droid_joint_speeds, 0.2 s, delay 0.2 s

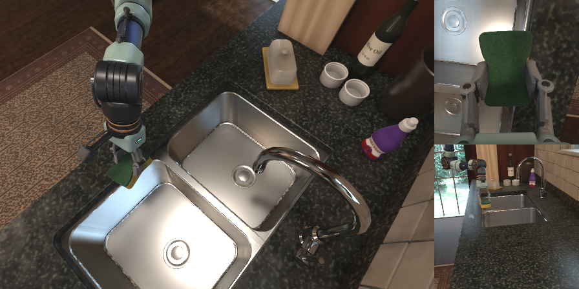R joints 44 -20 117 -12 -80 36, 174 -233 283, 7 -35 -94, -98 -18 0, 46. Torso joints 501. Base. Camera 468 -247 836, -28 33 -90, 74 67 2

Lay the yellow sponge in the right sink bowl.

[-0.05, 0.01, 0.00, -0.01, -0.02, 0.05, 0.53, 0.000, 0.000, 0.000, 0.00]
